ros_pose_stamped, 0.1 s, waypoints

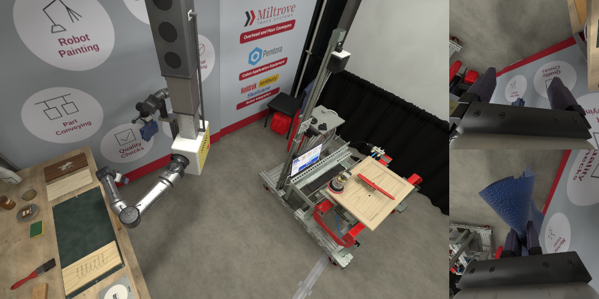R 441 -190 223, 0 -1 -100, 91 -40 0, 13. L 421 326 189, 0 -34 -94, 100 0 0, 94. Base. Camera -418 957 1428, 12 -64 -76, -98 -20 1
right_pose: {position: {x: 0.4406, y: -0.1898, z: 0.2234}, orientation: {x: 0.838, y: 0.545, z: -0.002, w: 0.002}}
right_gripper: {position: 0.0129}
left_pose: {position: {x: 0.4210, y: 0.3261, z: 0.1892}, orientation: {x: 0.698, y: 0.695, z: -0.124, w: 0.124}}
left_gripper: {position: 0.0938}
base: {forward: 0.0000, left: 0.0000, turn_left: 0.000}

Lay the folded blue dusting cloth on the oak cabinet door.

right_pose: {position: {x: 0.4399, y: -0.1893, z: 0.2226}, orientation: {x: 0.840, y: 0.543, z: -0.003, w: 0.002}}
right_gripper: {position: 0.0075}
left_pose: {position: {x: 0.4200, y: 0.3263, z: 0.1889}, orientation: {x: 0.697, y: 0.695, z: -0.124, w: 0.124}}
base: {forward: -0.0460, left: -0.0462, turn_left: -0.115}
